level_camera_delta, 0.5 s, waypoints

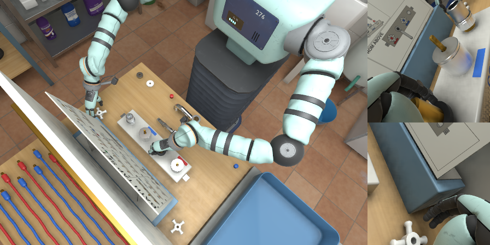R -296 842 387, 0 100 0, -32 0 -95, 51, tips 13 7 105, 20 71 105, 5 71 105. L -23 831 216, -4 100 -4, 98 4 20, 35, tips 13 -12 104, 20 -60 106, 5 -59 105. Base. Camera 881, 8 92 38, 100 -9 0

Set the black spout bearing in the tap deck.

R500516498500500500490t500504500i500495500m500495500 L500500499500499500501t500501500i500499500m500499500 B500500500
